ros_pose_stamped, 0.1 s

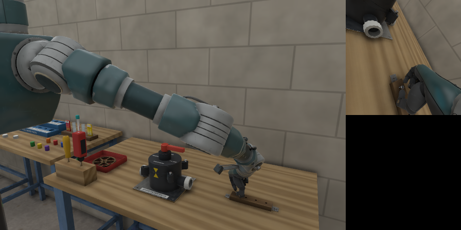R 553 -443 21, 9 -12 -99, 79 61 0, 10, tips 17 30 107, 17 65 108, 6 43 74, -10 40 66, -21 39 60. Base. Camera -272 -641 538, 84 49 -24, 50 -86 -1
pose: {position: {x: 0.5529, y: -0.4432, z: 0.0208}, orientation: {x: 0.440, y: 0.895, z: -0.035, w: 0.068}}
gripper: {position: 0.0096}
thumb: {thumb_x: 0.0173, thumb_y: 0.0296, thumb_z: 0.1069}
index: {index_x: 0.0174, index_y: 0.0650, index_z: 0.1081}
middle: {middle_x: 0.0059, middle_y: 0.0433, middle_z: 0.0737}
ring: {ring_x: -0.0101, ring_y: 0.0400, ring_z: 0.0664}
little: {little_x: -0.0212, little_y: 0.0387, little_z: 0.0598}
base: {forward: 0.0000, left: 0.0000, turn_left: 0.000}

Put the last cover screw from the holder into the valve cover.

pose: {position: {x: 0.5534, y: -0.4432, z: 0.0215}, orientation: {x: 0.441, y: 0.894, z: -0.035, w: 0.069}}
gripper: {position: 0.0077}
thumb: {thumb_x: 0.0172, thumb_y: 0.0320, thumb_z: 0.1069}
index: {index_x: 0.0178, index_y: 0.0625, index_z: 0.1080}
middle: {middle_x: 0.0058, middle_y: 0.0434, middle_z: 0.0730}
ring: {ring_x: -0.0102, ring_y: 0.0402, ring_z: 0.0656}
little: {little_x: -0.0217, little_y: 0.0395, little_z: 0.0591}
base: {forward: 0.0001, left: -0.0001, turn_left: 0.000}
